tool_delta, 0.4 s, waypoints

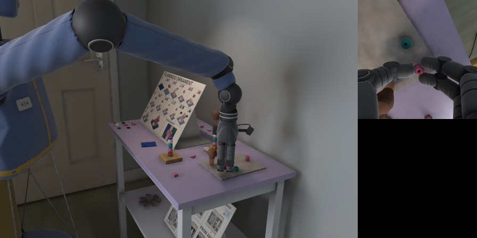R 164 481 961, -1 100 0, -17 0 -99, 7, tips 0 -16 158, 15 14 160, -15 13 159. Base. Camera 508, 0 30 95, 100 0 0

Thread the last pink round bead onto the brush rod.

R456481435500500500493t500502499i500498499m500499500 B500500500
